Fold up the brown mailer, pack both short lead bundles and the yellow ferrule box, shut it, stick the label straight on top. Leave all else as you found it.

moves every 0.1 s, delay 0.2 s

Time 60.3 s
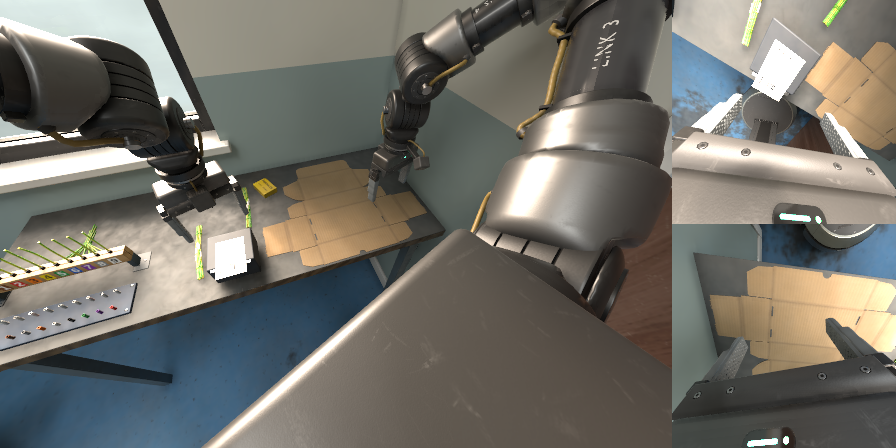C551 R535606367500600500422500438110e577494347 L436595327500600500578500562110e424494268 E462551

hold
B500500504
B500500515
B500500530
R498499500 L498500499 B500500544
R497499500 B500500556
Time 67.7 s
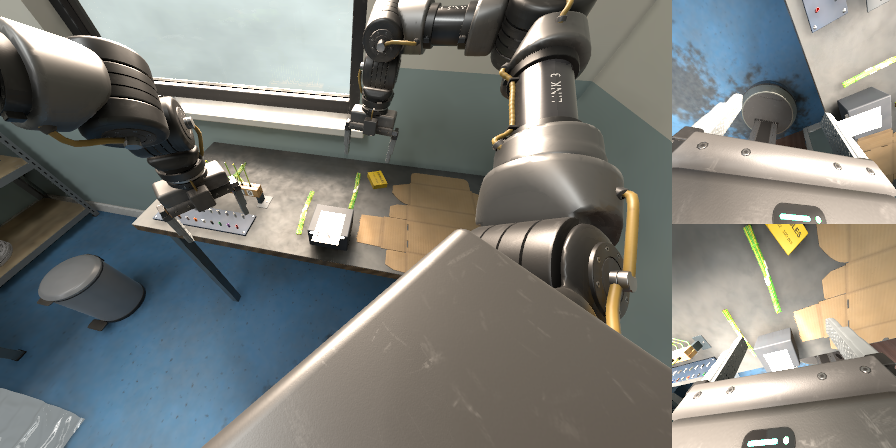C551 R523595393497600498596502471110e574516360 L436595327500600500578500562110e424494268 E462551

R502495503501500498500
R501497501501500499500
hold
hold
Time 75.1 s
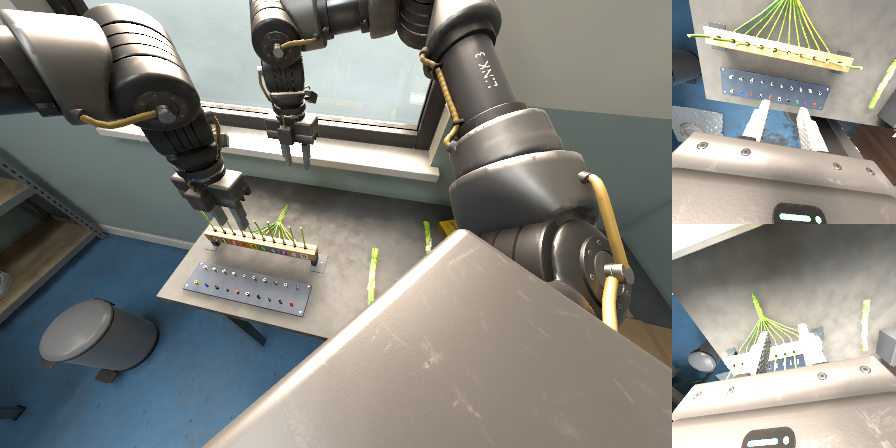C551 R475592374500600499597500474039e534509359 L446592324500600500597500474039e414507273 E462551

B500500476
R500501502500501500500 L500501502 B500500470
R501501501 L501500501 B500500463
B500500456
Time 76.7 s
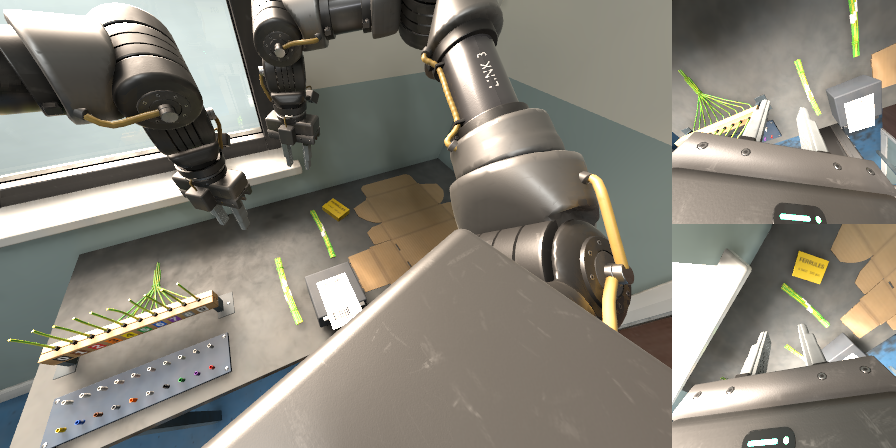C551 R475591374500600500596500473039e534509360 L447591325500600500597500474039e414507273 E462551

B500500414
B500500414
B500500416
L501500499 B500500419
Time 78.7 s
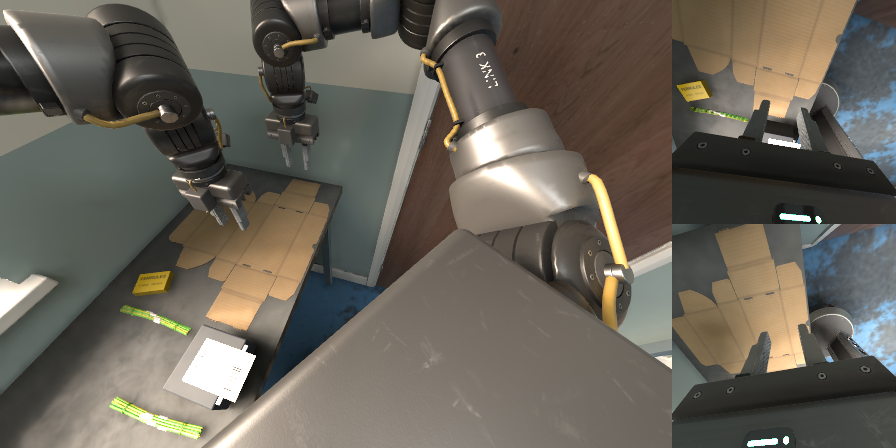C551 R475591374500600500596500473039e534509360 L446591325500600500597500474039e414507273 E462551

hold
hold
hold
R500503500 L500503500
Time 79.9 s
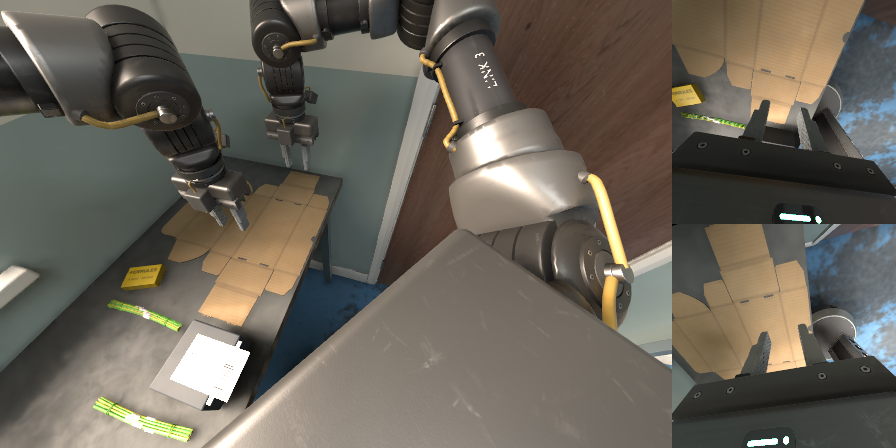C551 R475591374500600500596500473039e534508360 L446591324500600500597500474039e414507273 E462551

hold
hold
E501500
E514499
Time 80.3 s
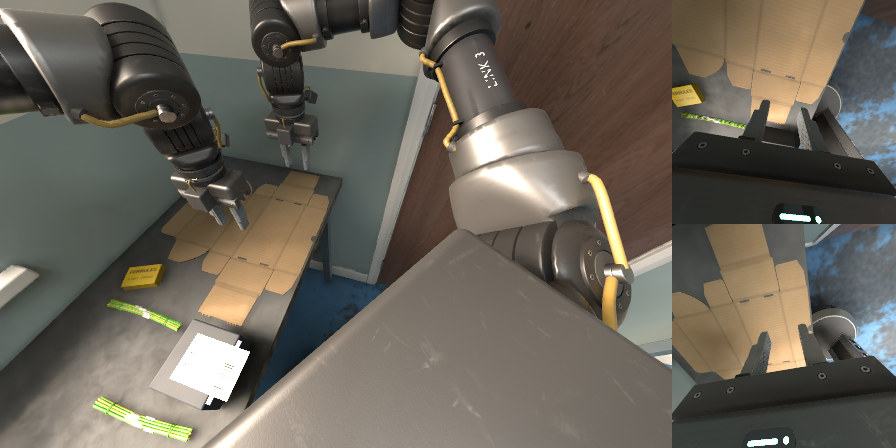C551 R475591374500600500596500473039e533509360 L446591325500600500597500474039e414507273 E462551

E541497
E573495
E596494
E599494
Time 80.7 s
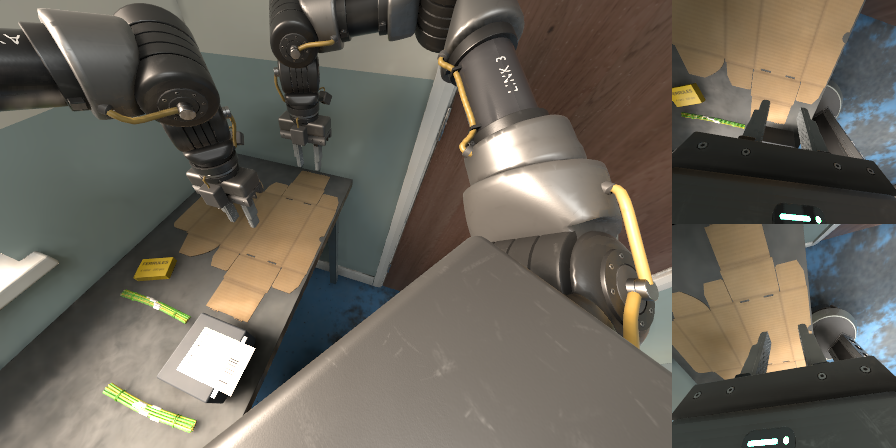C550 R494592376500600500592500461039e550509354 L459591331500600500592500461039e420508284 E469551

E580496
hold
hold
hold
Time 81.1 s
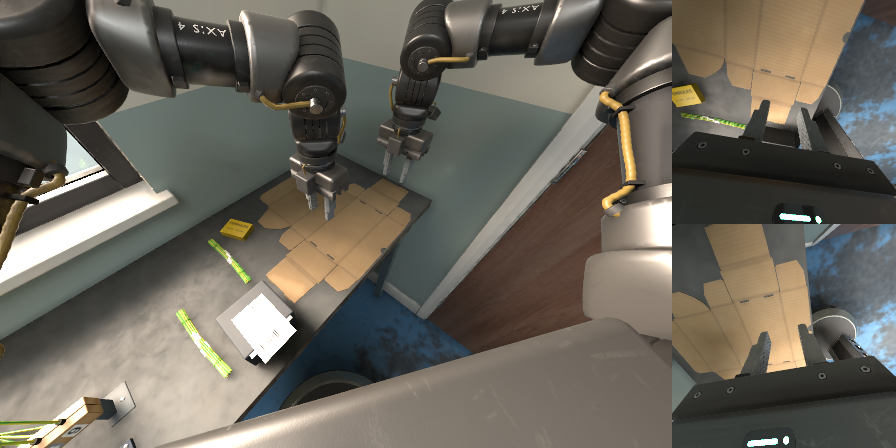C549 R545592368500600500572500431039e590509328 L497592338500600500573500431039e444508309 E490549

hold
hold
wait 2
R502509494500501500495e504501499 L504509508503500497461
R504520487500502500487e509503498 L510520518506500493500
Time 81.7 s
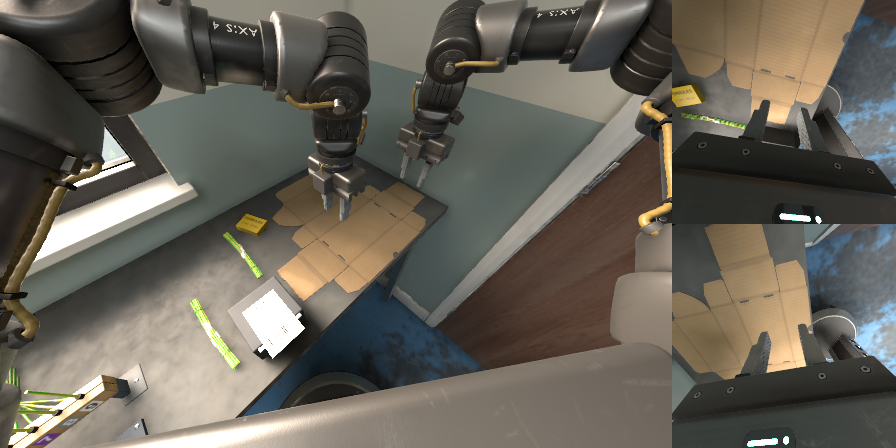C549 R549592367500600500570500429039e593509326 L500592339500600500571500429039e446508310 E491549

R506532480500503500500e515510499 L515531528510501490500
R507539477500503500478e517517501 L518537534512501488500
R508542474500504500500 L520540537513501487500
R508542473500504500492 L520540538514500486500
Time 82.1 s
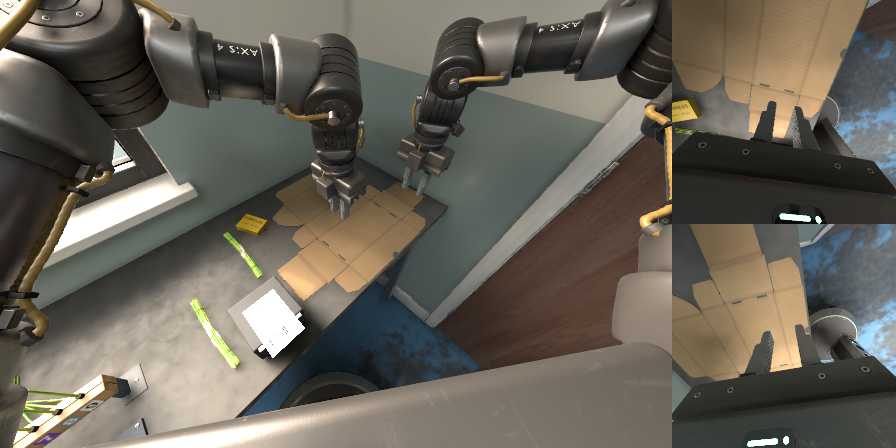C549 R551601361500600500568500427020e598513325 L504601346510599510570500429008e443517315 E491549

R507541473500504500500 L520539538514500486500
R507541474500504501493 L520539536514501486500
R506542476499504501500 L519537534513501487500e494543508
R506540480499503500500 L516535530512500488500e494539505
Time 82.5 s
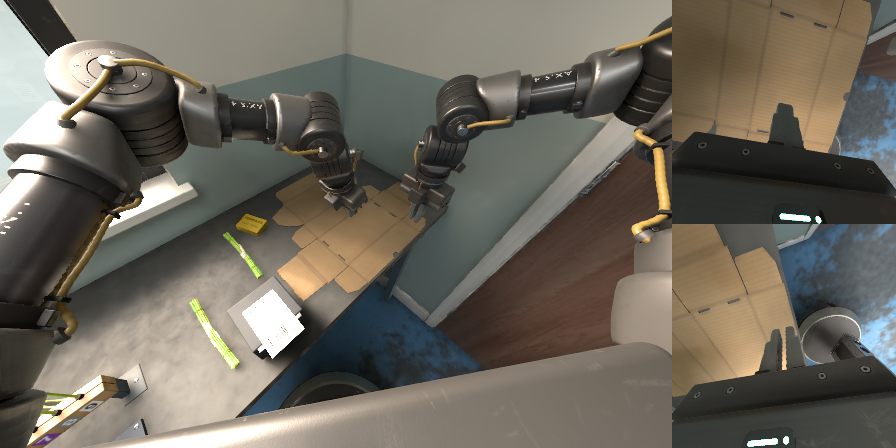C549 R554618351500600500564500423001e604523327 L512616361527592527570500428000e440534319 E491549

R503536487 L512533523509500491500
R499529495500501500500 L507531514506500494500
R498519500 L503522506
R499511501 L501514501
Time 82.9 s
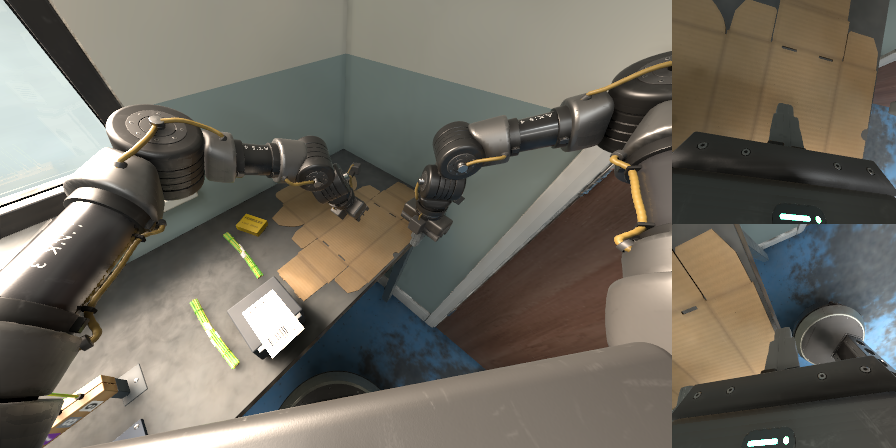C549 R555633344500600500561500421000e605533329 L518630372540583538569500428000e439548321 E491549

R500505500 L500508500
L500507500
hold
hold
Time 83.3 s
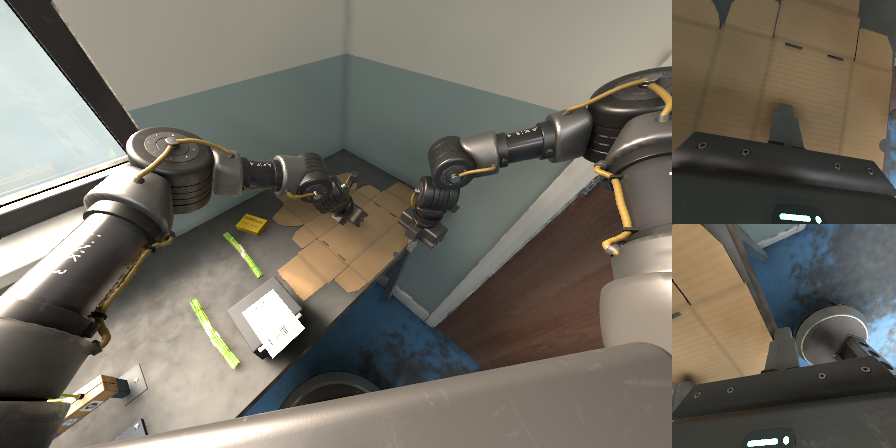C549 R555638344500600500561500421000e605535330 L518635373541582540570500428000e439552321 E491549

hold
hold
hold
hold
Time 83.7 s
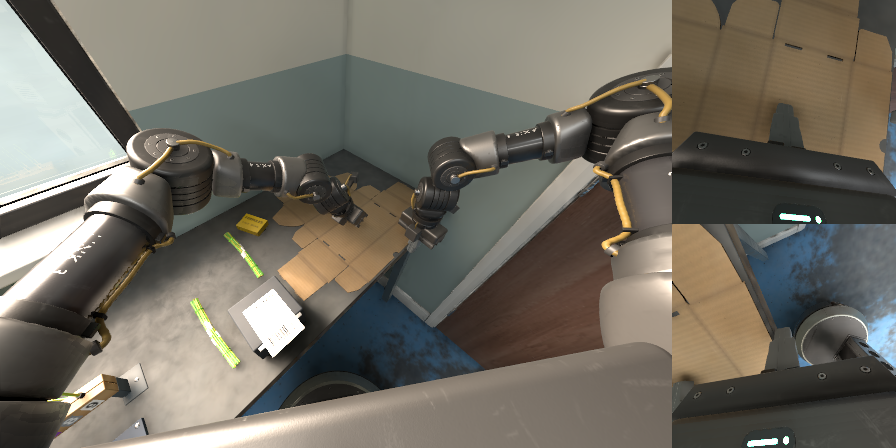C549 R555638344500600500561500421000e605535330 L518635374541581541570500428000e439552321 E491549

hold
R500501502
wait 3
R499498503 L500509500
R498497504 L500510500
R498499504 L500511500
R498503504
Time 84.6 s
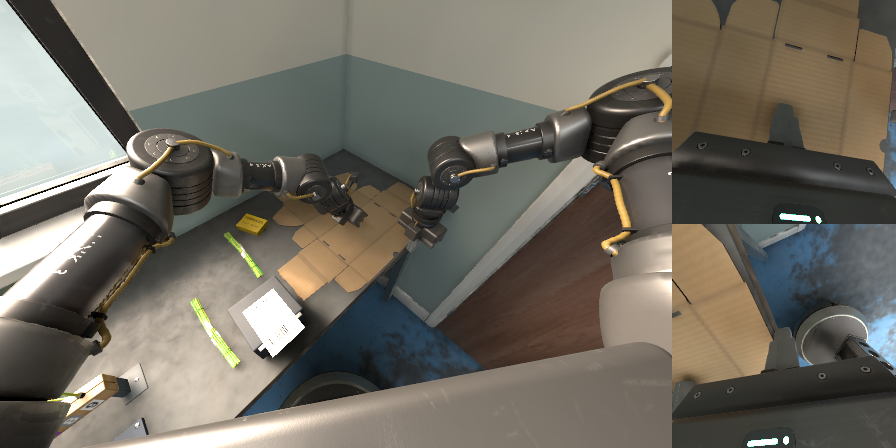C549 R555637345500600500561500421000e604535330 L518635374542581541570500428000e438552322 E491549

R497503505
R497502505
R497499505496500505500
R497497504491500510500
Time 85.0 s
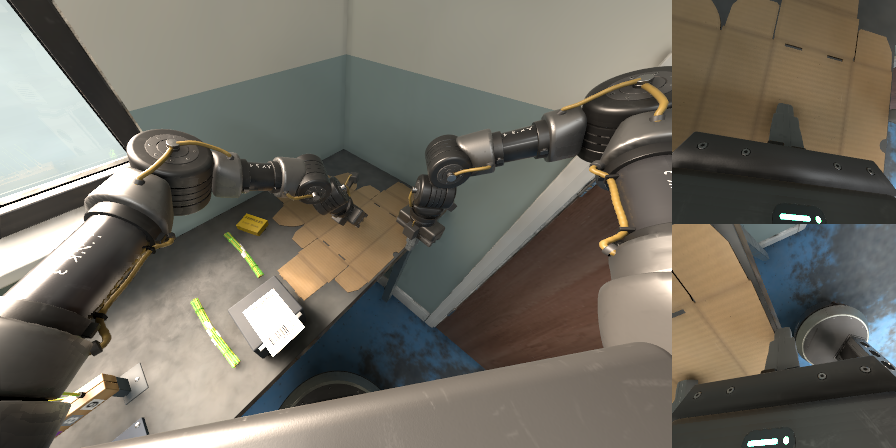C549 R554637346500600500561500421000e603535331 L518635374542581541570501428000e438552322 E491549

R497494505488500514500
R497493506487500515500
R496490507487500515500
R495488507487500515500
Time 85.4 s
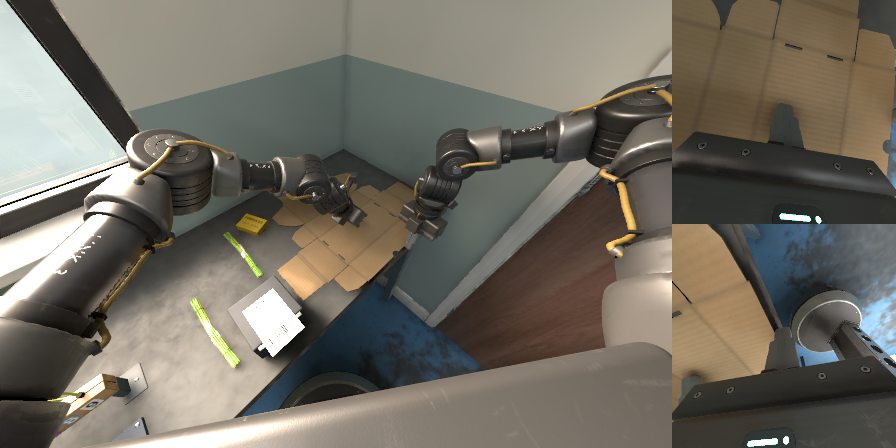C549 R553635346485598484562497421000e609538328 L518635374541581541570501428000e438552322 E491549

R493485508488499515500 L501511500
R492483510490497515500
R489481514496494512500
R487482516502492508500
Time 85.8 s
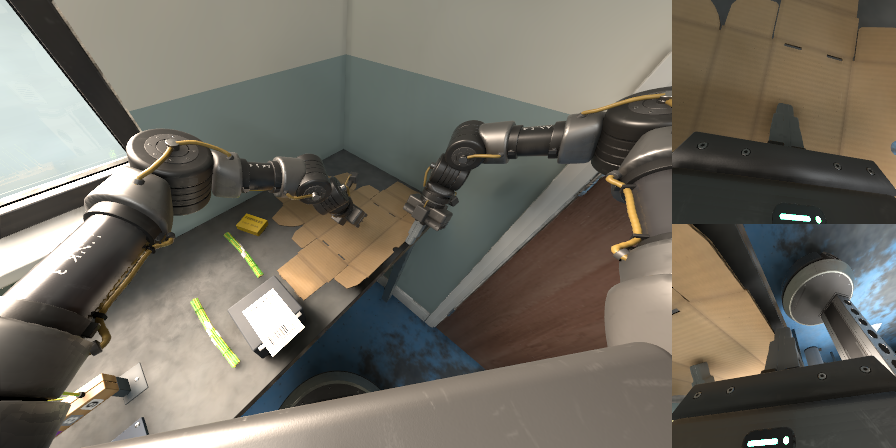C549 R552630348468589467564495423000e611539328 L518635374541581541570501428000e438552322 E491549

R485485519505494502500
R483490521506497498500
R480495523507500495500
R479501525507502494500
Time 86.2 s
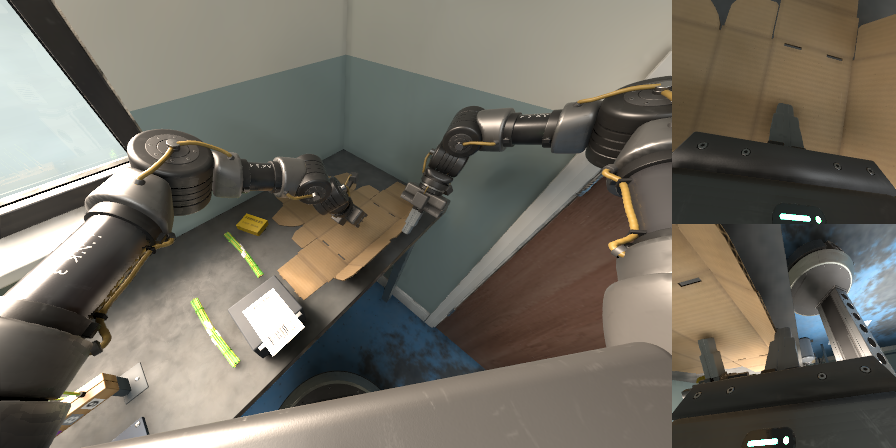C549 R548623353467588467571500429000e606536330 L518635374541581541570501428000e438552322 E491549

R480505523506502494500
R483504520505501494500
R484506518504500496500
R485509518
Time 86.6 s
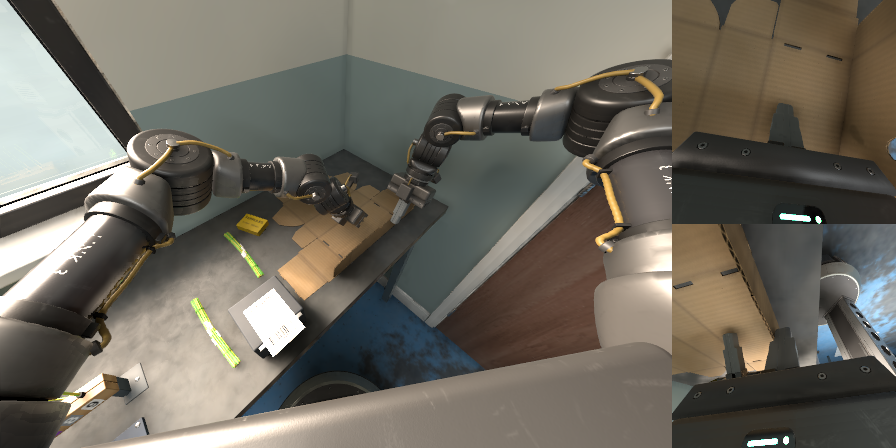C549 R541623360474593475569500428000e597533333 L518635374541581541570501428000e438552322 E491549

R487513517 L501511500
R489516515
R491518512
R492519510
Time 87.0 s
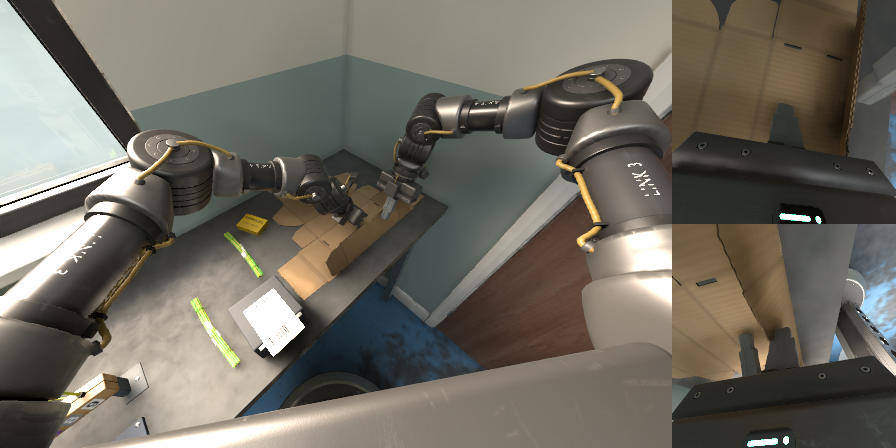C549 R536625366476594476570500428000e589535337 L518635374542581540569500428000e439552322 E491549

R496515506
R498513504
hold
hold
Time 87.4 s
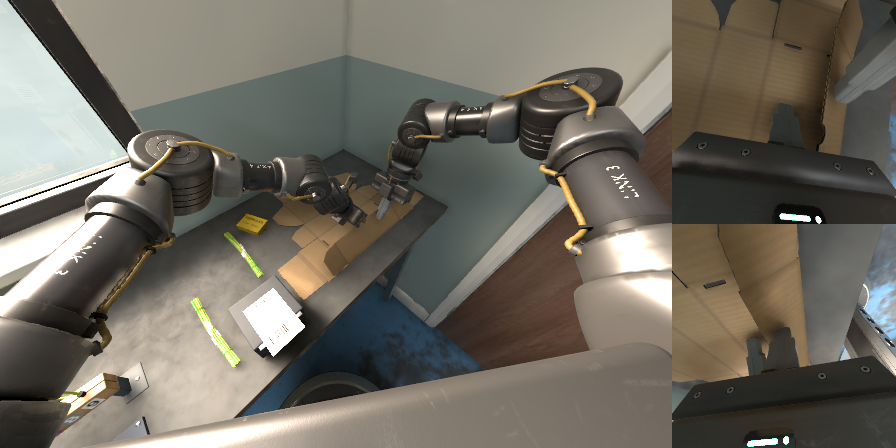C549 R533628368475594477569501428000e585538338 L518635374541581541570501428000e438552322 E491549

R500510503
R501508502
R504500499e505494498
R508490494
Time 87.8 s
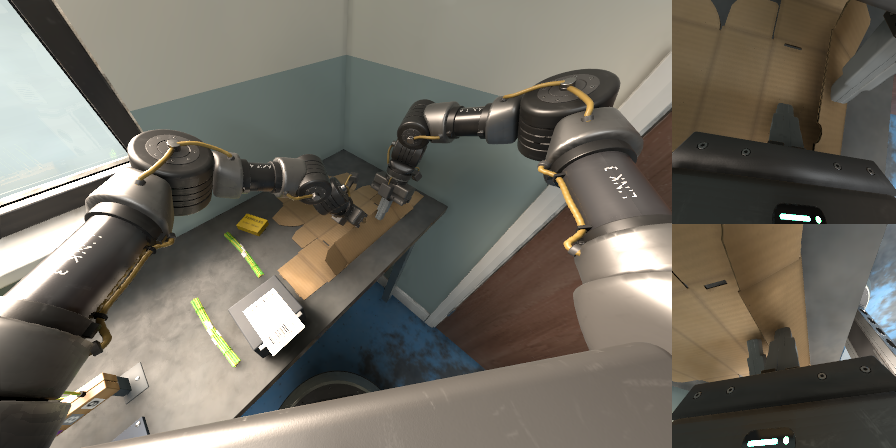C549 R533629368475594477570501428000e586538338 L518635374541581541570501428000e439552322 E491549

R513484489
R517481485 L501510500
R519482483 L501508500
R521485481 L502506500
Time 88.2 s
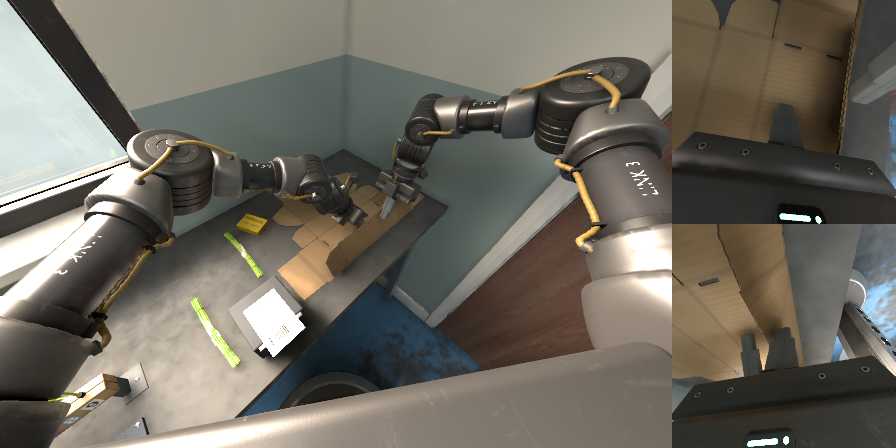C549 R537623364475594477569500428000e592533335 L518635374541581541570501428000e438552322 E491549

R523488482 L502503500499501501500
R525489487500500499519 L500497497499501501510
R528490508504500495500 L493483486495501505500e498476499
R530491529509500490535 L484468473491500509518e498459498
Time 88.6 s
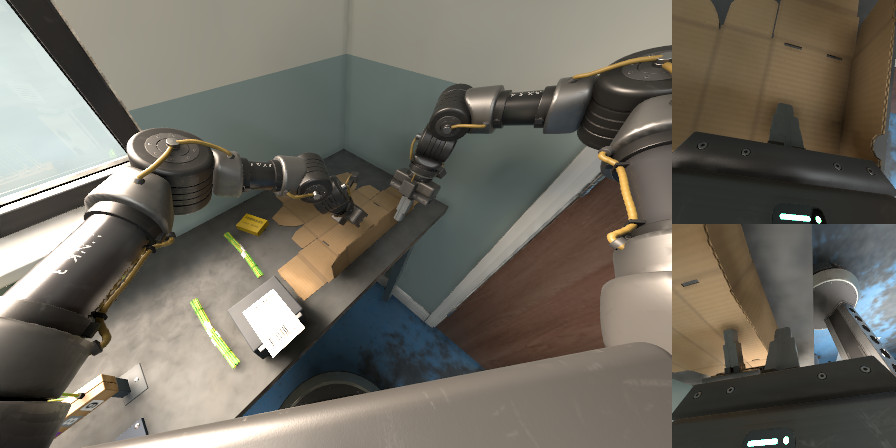C549 R546617356476594477569500428000e603529329 L518635373541582540569501428000e438551321 E491549

R527492538513500487500 L479460465489500512500e501452496
R524495535514500485524 L478463461488500513510e502456494
R520498530514500485500 L482470458487500513500e508461493
R516501525513500486508 L486480455486500514509
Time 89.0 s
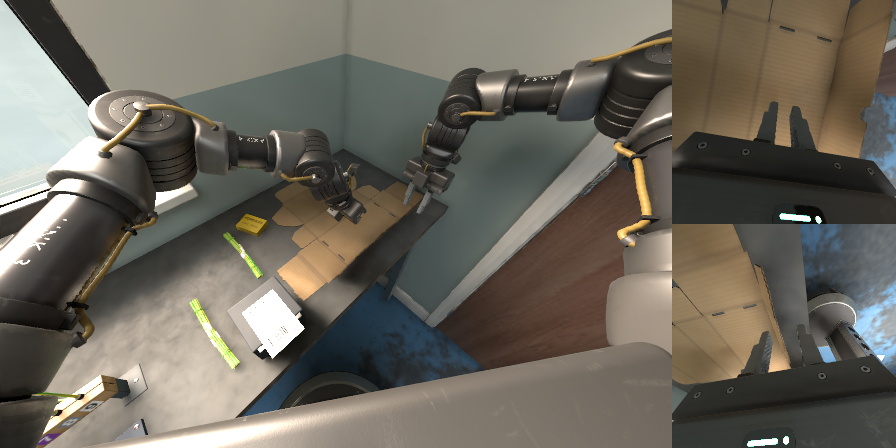C549 R557614368491599491569500428047e600523329 L511621361529591528569501427028e438535320 E491549

R512503519512500488500 L490489451485500515500
R509503515510500490500e493504504 L491494448485500516510
R505502508506500494500e497505503 L492496447485500516500
R502501503e499504502 L493497448486500515507
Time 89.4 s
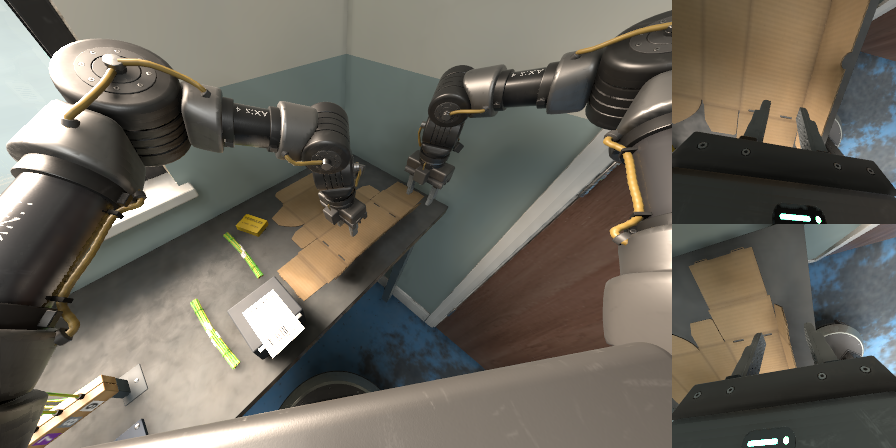C549 R563615377507599508569500428055e596522330 L507616342511599510569500428048e445525317 E491549

R500500500501500499500 L494498453487500514500
L494498461489500512500
R499500500 L496498476493499507500
hold
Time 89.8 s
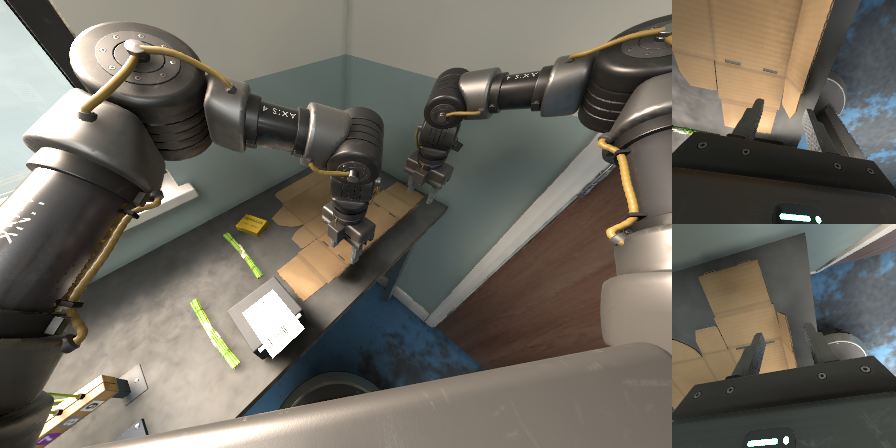C549 R563615377510599510569500428055e595523330 L504615323492599493569500427055e454523315 E491549

L499500498499500501500
hold
hold
hold
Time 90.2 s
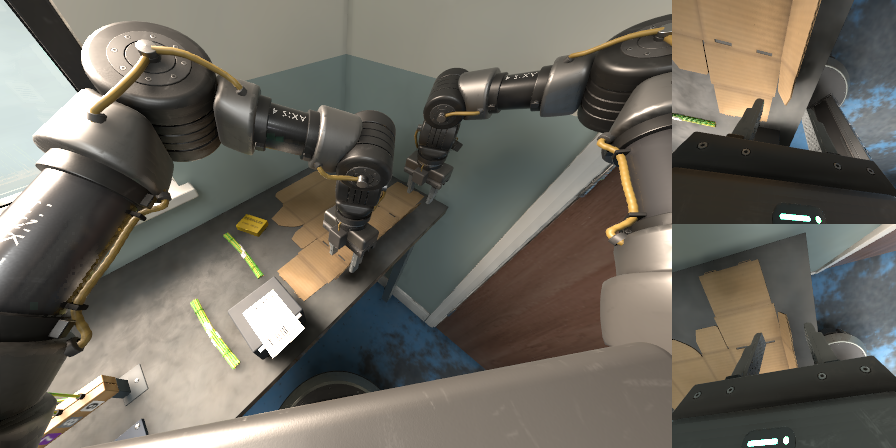C549 R563615377510599510569500428055e595523330 L504615321490599490569500428055e455523314 E491549

hold
hold
R500500499
R500500498
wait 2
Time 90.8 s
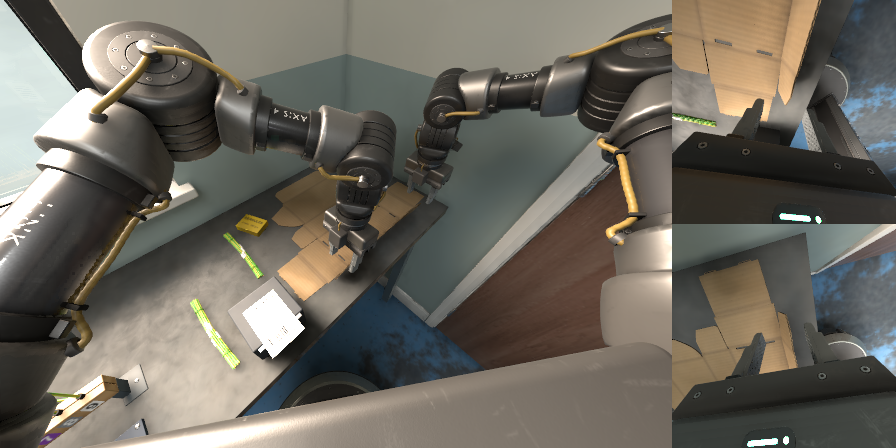C549 R563615377510599510569500428055e596523330 L504615321489599490569500428055e455523314 E491549

hold
R500510501507501507491 L500511500507499506491
R500519501513502514483 L501521500514498512483
R502524499511502512500 L503526498512498511500
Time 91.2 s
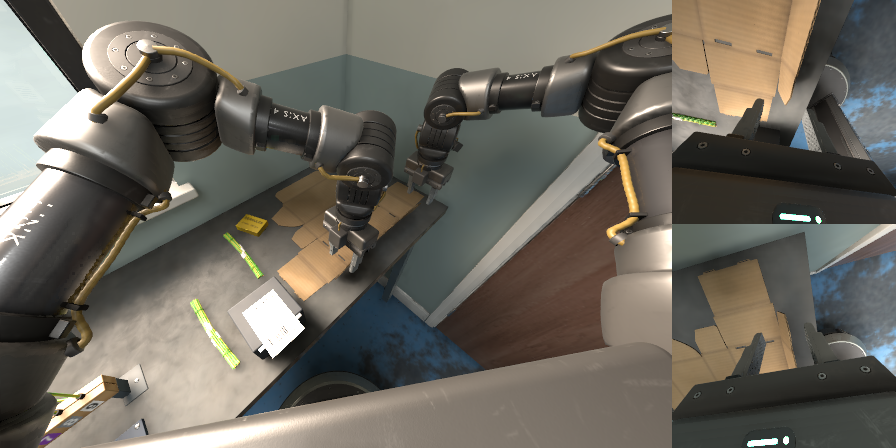C549 R563616377508599513569504428055e599524329 L504616321487599493570504428055e458523314 E491549

R502522499505501506471 L503523499506499506469
R497516501 L498516502
R494508503500500500475 L494509503500500499476
R495502502 L495503503
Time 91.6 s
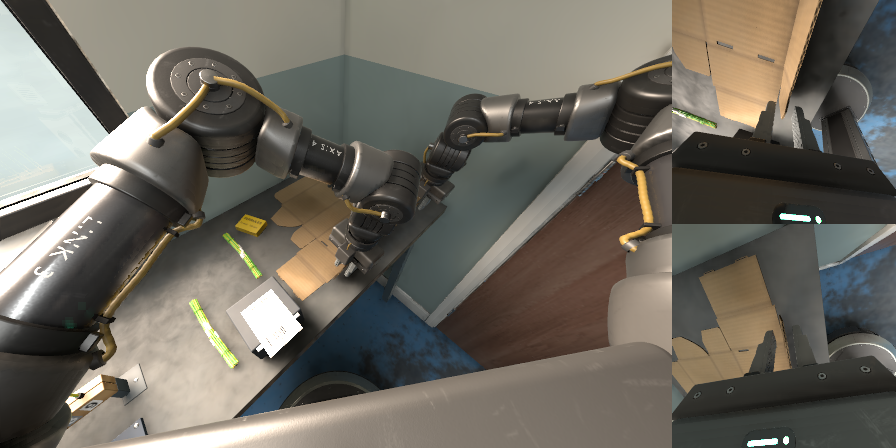C549 R562625377497597522567518428016e607531327 L504625321477597503569519431016e466529313 E491549

R498500501 L498500501
R498501502499496498500 L499501501497505499500
R495500504498489496500 L496500504495512498500
R490500508497476492500 L493500509492524497500
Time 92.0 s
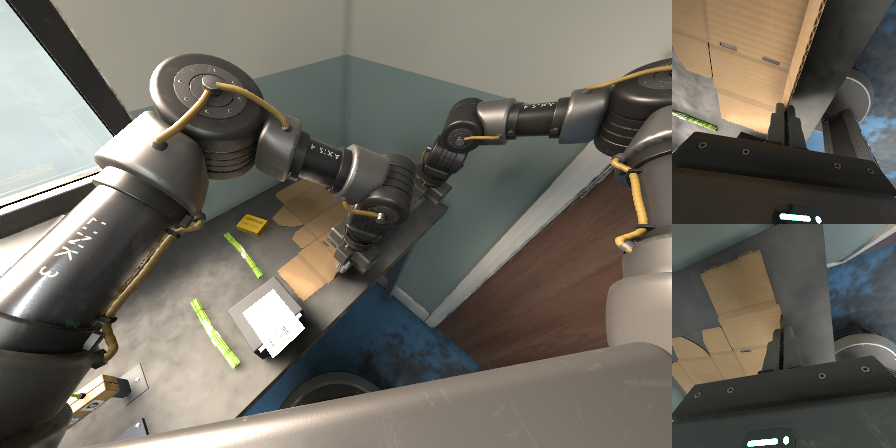C549 R561625379497597522568518429002e606531328 L503625322478597504569518429002e465529314 E491549

R486500510496464490500 L491500514490536497500
R484501509496457490500e473499511 L491501516490542496500e486490501
R483502507496456492500 L493502517491544495500e489489500
R485502502497456495500 L498502515494545496500e494494500
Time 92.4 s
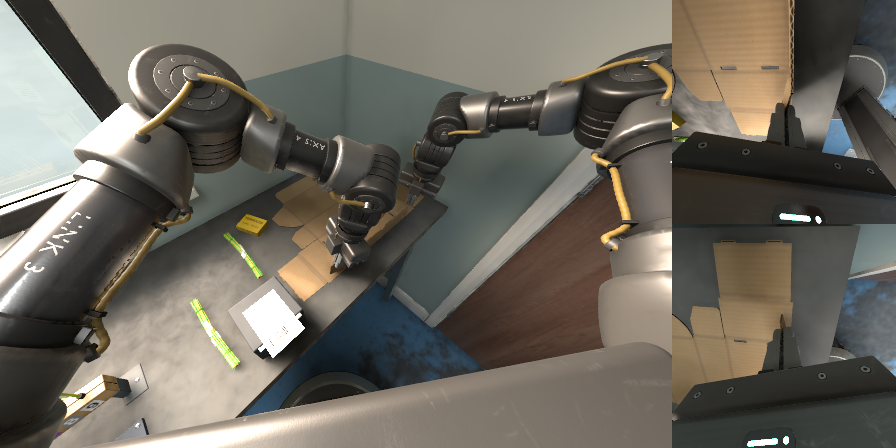C549 R557625382500599517593506463002e597530332 L500625327483598500534506406002e460526314 E491549

R487502497498456497500e497503502 L503502512497545498500e499500500
R489502492500455499500 L508502510499545499500e502503500
R491502489500455500500 L512502508499545499500e502505501
R492502488500456500500e507498497 L514502507499544499500e506501499
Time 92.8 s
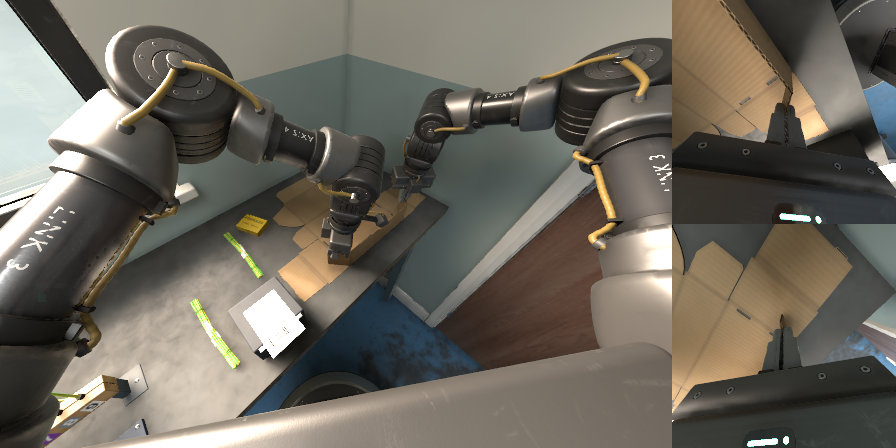C549 R552624382497599514598500522002e594529333 L500625332486599504474500403002e459524314 E491549

R492501486500456500500e510503497 L514502507499544499500e503505501
R494501485500456501500 L516502505500544499500e503503500
R496501483499456501500e510503497 L518502503500545499500e502505501
R498501481500456500500e509503497 L520502500500545500500e503504500
